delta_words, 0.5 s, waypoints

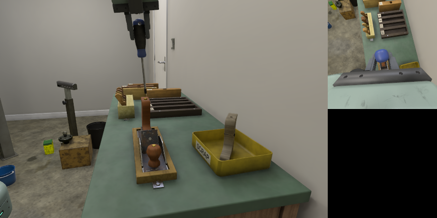R -69 -42 582, 2 83 56, 99 -8 9, 32. Camera 287, 0 30 95, 100 0 0

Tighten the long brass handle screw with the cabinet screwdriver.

R down 9 ccw 1 close 32
